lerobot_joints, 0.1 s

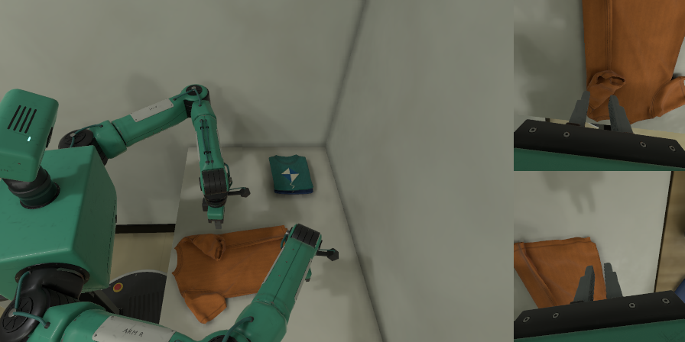R joints 109 30 -121 88 -72 70 -125, 652 -173 141, -1 1 -100, -8 -100 -1, 16. L joints 95 28 -95 118 92 -86 78, 455 51 161, 0 1 -100, -22 -97 -1, 30. Torso joints 609. Base. Camera 428 -515 1018, 18 66 -73, 97 -22 4
{"right_j1.pos": 108.6, "right_j2.pos": 29.7, "right_j3.pos": -120.9, "right_j4.pos": 87.7, "right_j5.pos": -71.5, "right_j6.pos": 69.6, "right_j7.pos": -124.9, "right_grip.pos": 15, "left_j1.pos": 95.3, "left_j2.pos": 27.7, "left_j3.pos": -95.4, "left_j4.pos": 118.5, "left_j5.pos": 92.2, "left_j6.pos": -85.9, "left_j7.pos": 77.6, "left_grip.pos": 27, "t1.pos": 609.2, "forward.pos": 0.0, "left.pos": 0.0, "turn_left.pos": 0.0}

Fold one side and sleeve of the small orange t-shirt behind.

{"right_j1.pos": 108.6, "right_j2.pos": 29.7, "right_j3.pos": -120.9, "right_j4.pos": 87.7, "right_j5.pos": -71.5, "right_j6.pos": 69.6, "right_j7.pos": -124.9, "right_grip.pos": 15, "left_j1.pos": 94.8, "left_j2.pos": 27.3, "left_j3.pos": -95.2, "left_j4.pos": 118.2, "left_j5.pos": 91.8, "left_j6.pos": -86.0, "left_j7.pos": 69.5, "left_grip.pos": 27, "t1.pos": 609.1, "forward.pos": 0.1, "left.pos": 0.2, "turn_left.pos": 0.0}
